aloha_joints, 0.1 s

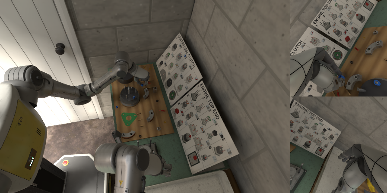R joints 78 53 -53 118 -118 96 -105, 554 -97 344, 0 0 -100, 100 0 0, 104, tips 9 -10 133, 25 112 135, 7 113 135, -11 113 131. L joints 13 23 16 118 27 -95 -17, 564 459 146, 5 18 -98, -96 27 0, 0, tips 17 -39 134, 17 -62 135, 7 -48 68, -11 -46 61. Torso joints 767. Base. Camera 511 -262 1041, 6 57 -82, 100 -7 2
[0.225, 0.408, 0.272, 2.056, 0.464, -1.662, -0.305, 0.00, 0.017, -0.039, 0.134, 0.017, -0.062, 0.135, 0.007, -0.048, 0.068, -0.011, -0.046, 0.061, 1.368, 0.924, -0.933, 2.057, -2.067, 1.673, -1.830, 1.00, 0.009, -0.010, 0.133, 0.025, 0.112, 0.135, 0.007, 0.113, 0.135, -0.011, 0.113, 0.131, 0.767, 0.000, 0.000, 0.000]

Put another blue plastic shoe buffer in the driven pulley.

[0.169, 0.486, 0.349, 2.129, 0.771, -1.727, -0.495, 0.00, 0.017, -0.048, 0.130, 0.019, -0.053, 0.132, 0.007, -0.048, 0.068, -0.011, -0.045, 0.061, 1.368, 0.923, -0.933, 2.056, -2.068, 1.674, -1.830, 1.00, 0.009, -0.010, 0.133, 0.025, 0.112, 0.135, 0.007, 0.113, 0.135, -0.011, 0.113, 0.131, 0.767, 0.000, 0.000, 0.000]
